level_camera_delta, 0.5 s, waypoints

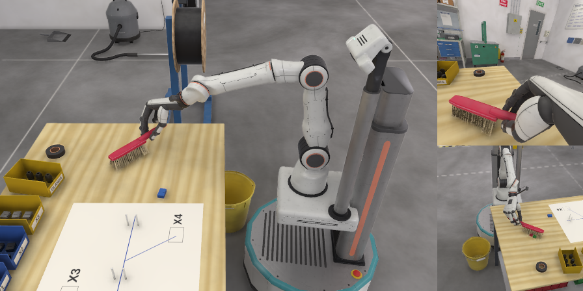R -282 908 1285, -39 87 -31, -75 -10 65, 16, tips 20 46 177, 34 83 179, 9 83 177, -14 61 79, -31 59 72. Camera 1774, 0 60 80, 100 0 0

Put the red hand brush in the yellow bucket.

R526444510501501499485t504528491i497485494m499490496r500500500l501500500
